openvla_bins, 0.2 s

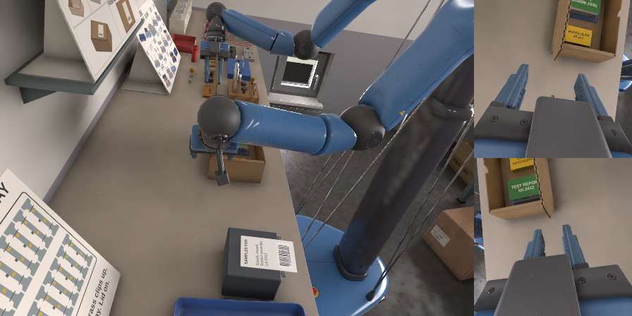R -82 -264 1107, -6 100 -1, -99 -6 -12, 30. L -58 -13 777, -12 25 96, 99 6 11, 72. Base. Camera 623, 15 -79 -59

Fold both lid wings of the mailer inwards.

128 128 128 128 128 128 82 128 128 128 128 128 128 197 128 128 128
